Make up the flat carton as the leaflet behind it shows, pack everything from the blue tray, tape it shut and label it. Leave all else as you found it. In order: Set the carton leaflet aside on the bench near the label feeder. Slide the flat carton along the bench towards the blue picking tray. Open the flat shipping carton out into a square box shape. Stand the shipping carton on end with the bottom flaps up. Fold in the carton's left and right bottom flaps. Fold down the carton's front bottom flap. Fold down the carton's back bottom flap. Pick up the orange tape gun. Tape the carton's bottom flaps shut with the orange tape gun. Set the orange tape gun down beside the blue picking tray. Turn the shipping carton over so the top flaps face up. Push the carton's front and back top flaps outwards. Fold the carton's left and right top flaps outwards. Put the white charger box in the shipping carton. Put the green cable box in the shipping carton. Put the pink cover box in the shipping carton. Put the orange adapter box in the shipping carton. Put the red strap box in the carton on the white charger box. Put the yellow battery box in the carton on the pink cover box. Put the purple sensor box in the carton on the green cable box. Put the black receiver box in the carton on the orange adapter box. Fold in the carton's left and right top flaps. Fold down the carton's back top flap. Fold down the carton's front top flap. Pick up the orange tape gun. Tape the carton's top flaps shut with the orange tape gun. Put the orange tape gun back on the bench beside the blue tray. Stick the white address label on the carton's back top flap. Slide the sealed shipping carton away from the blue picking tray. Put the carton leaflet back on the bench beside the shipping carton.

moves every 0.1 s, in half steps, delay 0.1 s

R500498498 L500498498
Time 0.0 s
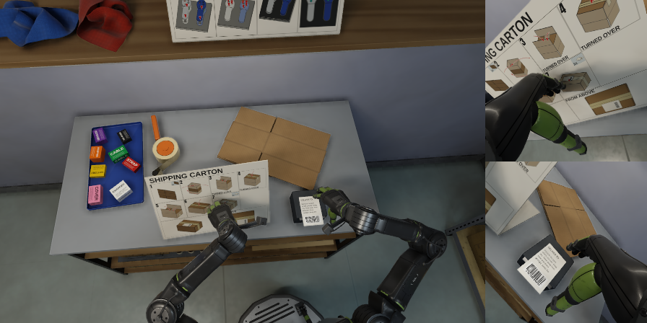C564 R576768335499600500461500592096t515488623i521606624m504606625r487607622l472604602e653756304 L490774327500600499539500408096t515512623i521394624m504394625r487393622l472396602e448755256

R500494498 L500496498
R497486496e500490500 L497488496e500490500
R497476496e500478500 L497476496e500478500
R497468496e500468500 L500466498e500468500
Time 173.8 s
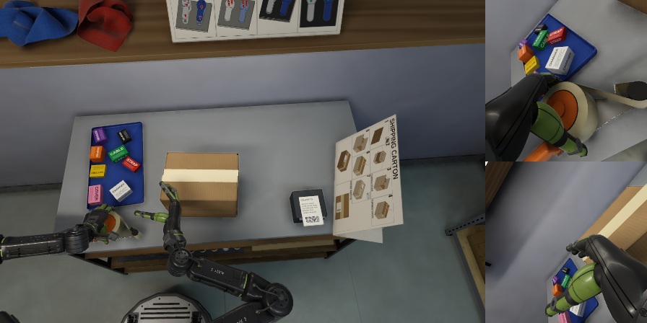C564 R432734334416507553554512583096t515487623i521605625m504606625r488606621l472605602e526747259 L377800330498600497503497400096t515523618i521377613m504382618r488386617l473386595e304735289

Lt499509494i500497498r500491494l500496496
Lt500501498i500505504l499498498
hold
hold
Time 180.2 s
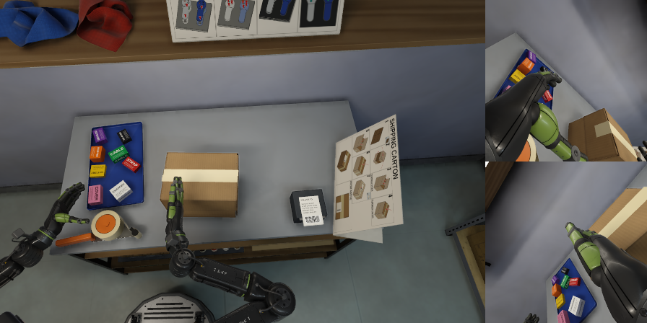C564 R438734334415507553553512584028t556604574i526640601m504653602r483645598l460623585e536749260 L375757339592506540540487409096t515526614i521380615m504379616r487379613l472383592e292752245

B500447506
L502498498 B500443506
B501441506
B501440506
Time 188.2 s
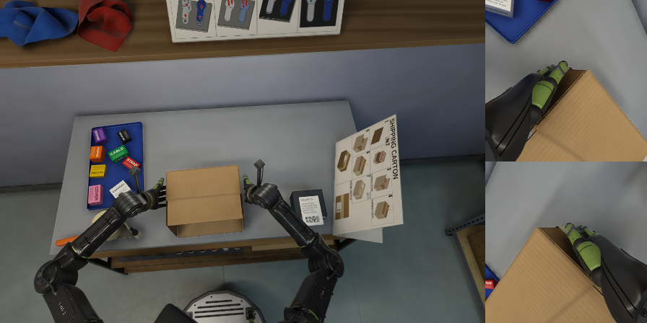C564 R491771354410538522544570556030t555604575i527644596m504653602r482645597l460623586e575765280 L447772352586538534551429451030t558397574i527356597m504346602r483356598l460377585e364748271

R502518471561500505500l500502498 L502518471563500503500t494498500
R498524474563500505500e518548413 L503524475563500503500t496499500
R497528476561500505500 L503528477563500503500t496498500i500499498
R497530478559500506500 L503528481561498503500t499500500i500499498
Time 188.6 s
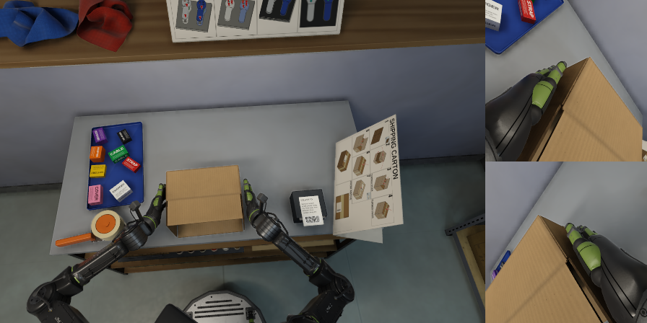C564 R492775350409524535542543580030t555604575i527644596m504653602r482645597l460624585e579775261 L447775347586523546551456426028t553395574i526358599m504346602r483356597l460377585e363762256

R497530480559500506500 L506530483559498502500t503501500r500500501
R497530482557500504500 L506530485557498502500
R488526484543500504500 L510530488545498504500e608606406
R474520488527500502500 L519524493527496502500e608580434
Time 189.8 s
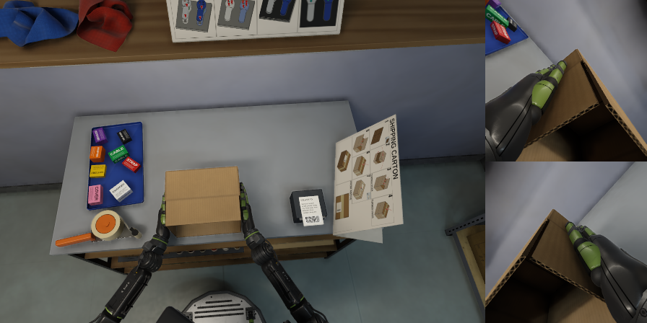C564 R488778346409505542542510590029t555605574i527644596m504654602r482645597l460624585e568787245 L451777344585504553553491416029t555395574i526356596m504346601r483355596l460377585e378783239

R493458511455498496500t500499502i500500501 L507460509453502499500t499501502i500500498l500500501
R493468511453498497500m501500499 L507470507453504499500t498500501i501500498m501501501r500501501
R493470509455498496500m500499500 L507472507453504499500t501501501i501499496m501502502
R493474509455498494500i500500499 L506474511453504499500i501498495r500502502l500500499
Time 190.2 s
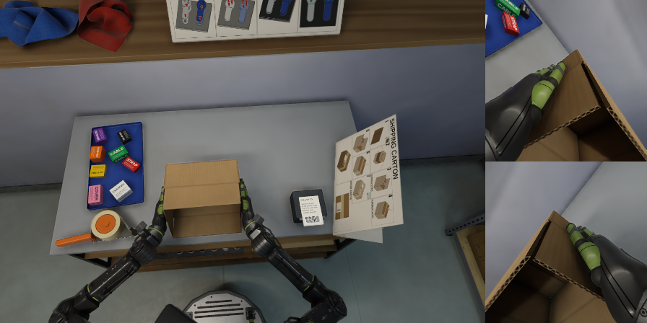C564 R488771349409519537542538582029t554605574i527644597m505653602r482645597l460624585e575777262 L451771347585519549553461424030t554396574i527355596m504346601r482354596l460377585e368768255

R494478513455498494500i500501498e497454579 L506476513455504498500i501498494l500502502e492440570
R494484515455498494500t502498502m500501500e489456576 L506482515455504498500i500500501l500502501
R494488517453498495500i500501499e480460572 L504486516453504499500i499504506m501503503l500501500
R492492517453498497500t502498501e473464566 L505490518453504499500i499504506r500502503
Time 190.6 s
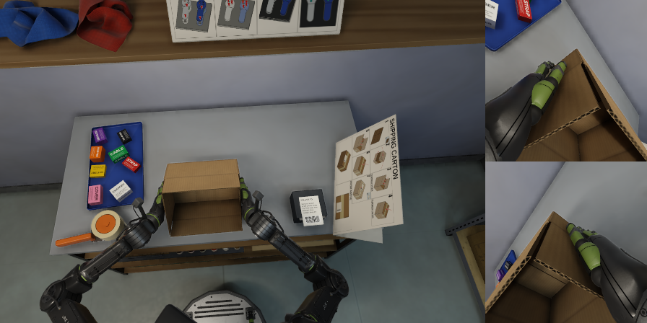C564 R488768352410531530543559568029t554604575i527643598m505654602r482645597l460624585e573769277 L451769350585531542552440439031t555396574i527354592m504346601r482355596l460378585e368758268

R492496517455498496500t502499501i500502497 L506494517455504498500t502501501i500502503m501503503l500499500
R492502517455498496500i500503496 L507498519455504498500i500500501m501503504l500500501
R492504517453496497500i500502497 L505502520455504496500i500501502r499501501l500500501
R493508519453496497500i500502497 L505506520455504496500t503502501m500503504
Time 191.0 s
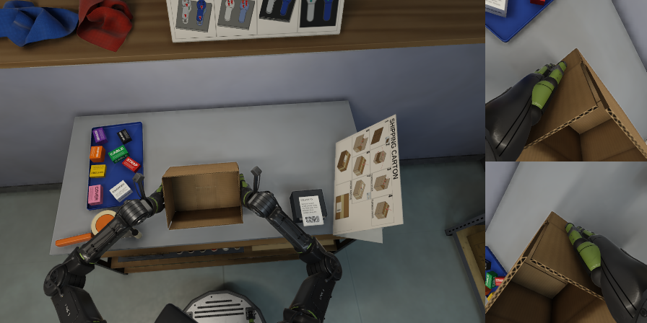C564 R487769357410541518544578544030t556604575i527644597m505654602r482645597l460624585e567762288 L451769354586542529550422462030t555396574i527355596m505346601r483355597l460377585e373752278

R493512519455498494500 L505510521455502496500t502502501i500501501l500500499
R493516519455498494500 L507514521455502496500
R493520519455498496500i501502498 L507516521455504496500
R494524515464498499500t501499500l499501498 L506520515463504497500i499502502r500502502
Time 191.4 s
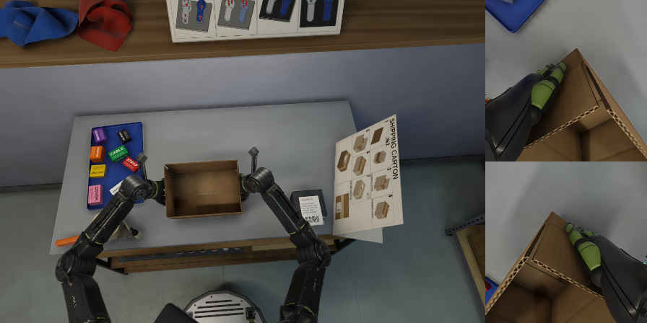C564 R487773362412547503547587516030t556604575i526643598m505654602r482645597l460624585e557756298 L450774359587547514548413490030t555396575i527356596m505346602r482355597l460378585e383748288

R495526507476496499500 L505524507477502497500t504502500
R504520499488496498500i500501498l499500500 L496518501488502498500
R516508496496498499500t500500501i500500499l500499500 L483506496t502501501
R518502495t501500501i500499500l500501498 L481500495t499499500r499500500
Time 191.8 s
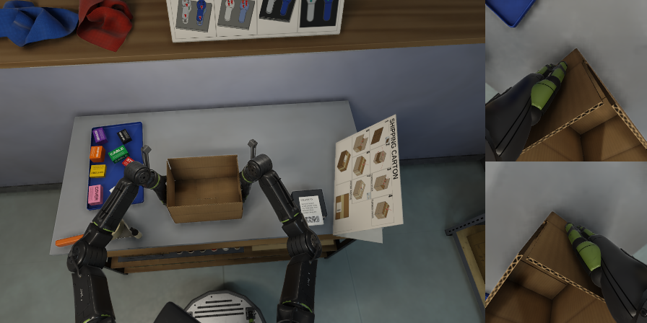C564 R488779364412547494547588503031t557603575i527645595m505654602r482645597l460623585e554755299 L449779361588547506547412503030t558398575i526357598m504349604r482357599l460378585e386747290

Rt499501500i500499501l500501499 Li500499499m500500499r500499499
Rl500501500 Lm500498498
R502496500l500499501 Lt499499500m500498497r500499499
R502494498l500499500 L500496498m500498498r500499499
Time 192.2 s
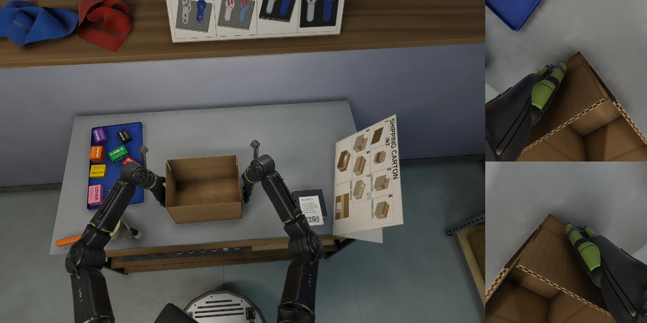C564 R490779364412547494547588503030t556604575i527644596m505654602r482645597l460623585e554755299 L447779361588547506547412503029t556396574i526357597m504347603r482356598l460378585e386748290

R508464497l500499500 L501464496
R516422496502500500500t501500500 L501420494502500500500t501500500
R515394494504500501500 L501394492506500501500t501500500
R507388493506500501500e517440520 L499390492506500501500
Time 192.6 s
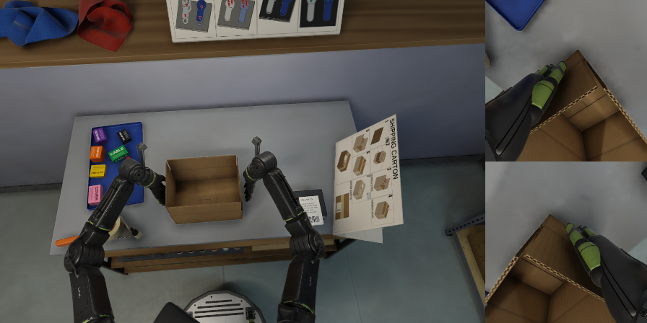C564 R492765363412547495547588504030t557603575i527644596m505654602r482645597l460622585e556749301 L447765360588547507547412501030t557397574i526357597m504346602r482355597l460378585e385742292

R503388493506500501500t497501500e521426521 L499390492506500499500t501500500e496446515
R503390493506500501500e523418517 L499388492506500499500t499500500
R499394494506500501500e516420514 L501392492506502499500
R493400495508500501500t501500500e506424513 L507400491504502499500t497499500
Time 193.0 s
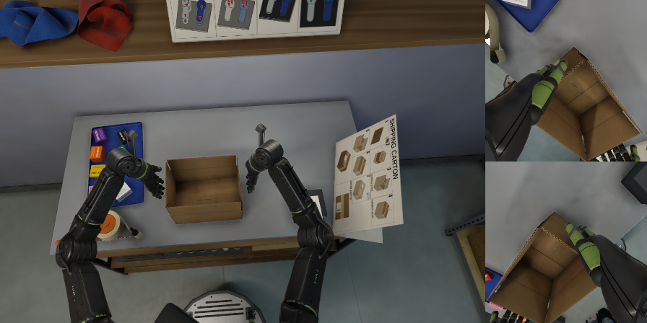C564 R493745362412547497547588508030t555604575i527644596m505654602r482645597l460622585e561733305 L447744360588547509547412498030t558397574i526357597m504346602r482355597l460378585e384730294

R465432497512500500500t501500500e488448514 L537434493494500501500t499500500
R428470502516498502500e470476514 L574472497484500498500t499499500e557458530
R404500506518498501500t501500500 L599500500475500497500t501500500e576466534
R396510509520500501500t500500499 L605508501471500498500e592470533
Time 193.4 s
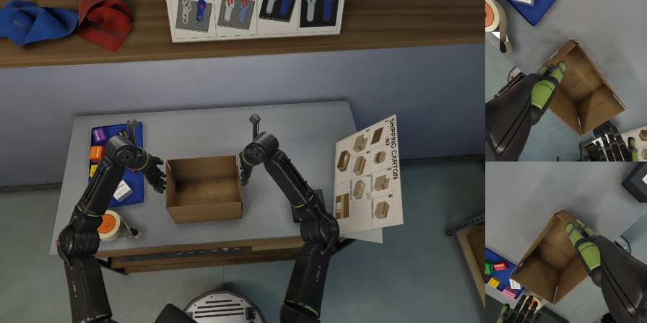C564 R482733363412547501546587517030t555604575i527644596m505654602r482645597l460622585e556725308 L458733359588547505547412504029t556396574i526357597m504346602r482355597l460377585e395721300

R400518506520500501500t501500500 L602516496473500498500
R412524504518500501500t499500500 L592518493478500499500t499500500
R440548506514500502500 L561530489484500500500t501500500e544482508
R473582510e485552494 L526548482t499500500e497504496
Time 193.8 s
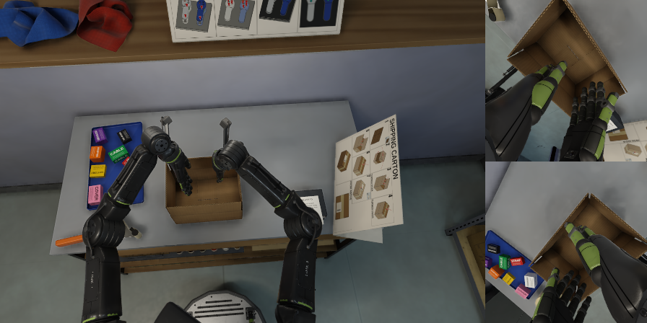C564 R461740365411545508545584530031t557603574i527644596m505654602r482645597l460622585e546729310 L481739358588546495546414522029t556396574i526357597m504347602r482355597l460378585e411718305

R494602515 L501548482e477526495
R498608516t498501500 L497538478500500498500
R500588516t499501500 L500516470
R501584510t492503502 L500506458
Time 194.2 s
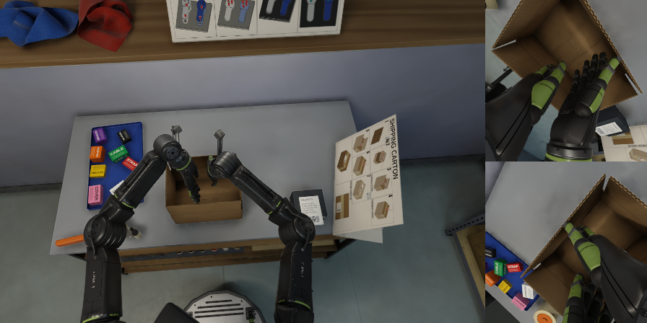C564 R460759370411545510545583533039t575595571i527644596m505654602r482645597l460622585e545740308 L481747353589546495545414523029t555396574i526357597m504347602r483355598l460377585e405723303

R499566506t484508504 L502504443
Rt475513506 L502512431
R499536496t471515506 L503520423r495500500
Rt466516506i501501499 L503522421r491499499
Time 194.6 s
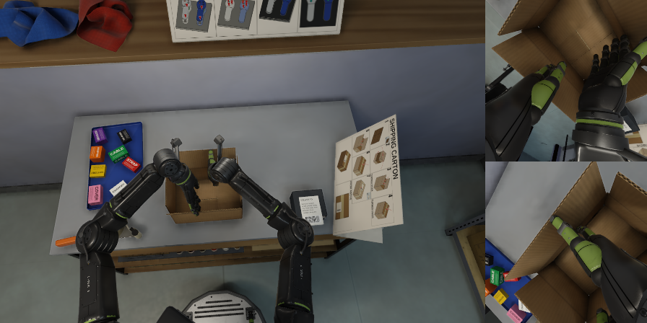C564 R460763371413547513548580535044t583589570i524642599m505654602r482645597l460622585e544742307 L482749339589546496546413520029t555396574i526357597m505347602r492356598l460377585e397729300

Rt463518505i503502498 L504532431r489499499
Rt461519504 L503542449r490499499
R494520489t456520503i505504496 L501522494m493500500r494500500e493506497
R493498481t452520503i506505495 L496484545m492499500r499500500
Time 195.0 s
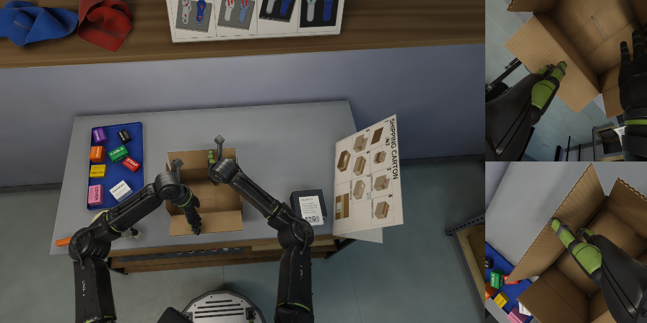C564 R461763372413547514549580535045t582587573i523641599m505654602r482645597l460622585e545742307 L483754330588546495546414521029t555396574i526357597m507347603r481355597l460377585e393733298

R492470473t448520503i506504495 L495458577m494499499r501500500
R494452469t447516503i503501498 L494454584r502500500
R506448469480498505500t456512500i500499500 L482460573506498499500m500499498
R520452469479498505500t465506498i499499502 L469470563512498500500m502498498r501500500
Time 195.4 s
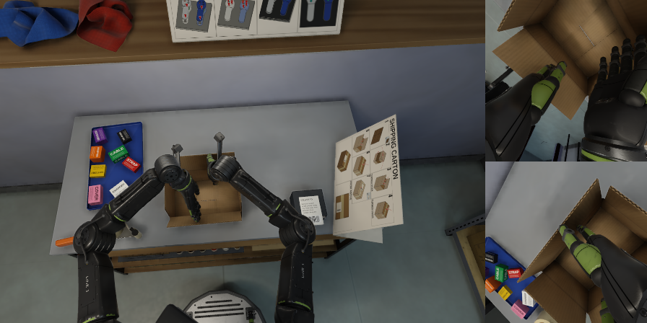C564 R461753368412546512547581534034t550601583i529645595m505654602r482645597l460622585e546737308 L482747345589546495546414522028t555396574i526357597m502348604r482355597l460377585e400725302

R541456474477498505500t492502497i498499502e524476501 L450480549520500501500
R559464477474498504500t515501496e536474497 L436490535531500502500
R568474480474500502500t523500495i500501499e540474494 L429494528535498501500m501498497
R568480480476500499500t520500496i500501499 L429496528533498501500
